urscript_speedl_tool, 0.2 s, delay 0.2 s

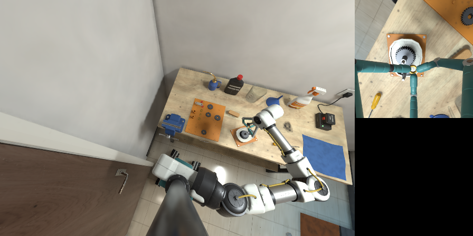R 510 971 293, 0 100 0, 20 0 98, 12, tips 0 -13 166, 10 6 167, -10 5 167. Base. Camera 1096, -1 93 36, 100 1 0

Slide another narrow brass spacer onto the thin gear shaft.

speedl(in_tool([-0.026, 0.002, 0.045, 0.00, 0.00, 0.00]), a=5)
rq_move(255)
set_thumb([0.000, 0.000, 0.000])
set_index([0.000, 0.000, 0.000])
set_middle([0.000, 0.000, 0.000])
set_base([0.000, 0.000, 0.00])
